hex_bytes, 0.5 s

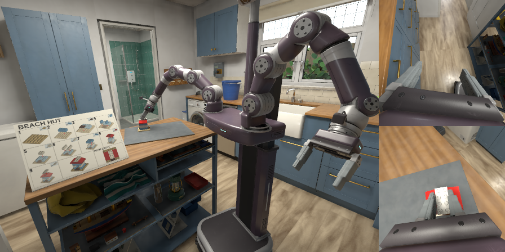R -394 354 1365, -59 80 -13, -23 -1 97, 31. L 331 283 411, -60 74 -30, -41 3 91, 94. Base. Camera 464, -1 31 95, 100 4 0

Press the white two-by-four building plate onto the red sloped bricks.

7E37F882080D7E580BCB97FA7FA7FE800800800000800800800
